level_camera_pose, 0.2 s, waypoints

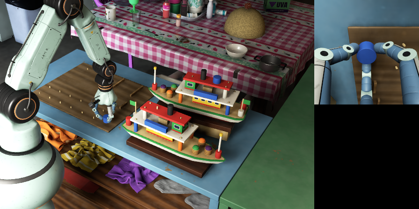R -192 1075 1431, -1 100 0, -45 -1 89, 28, tips 0 -22 146, 19 11 146, -19 11 146. Base. Camera 1124, 1 57 82, 100 -3 0
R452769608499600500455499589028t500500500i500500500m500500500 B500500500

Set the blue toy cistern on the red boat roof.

R457758605499600500455500589013t500508497i490494495m511494495
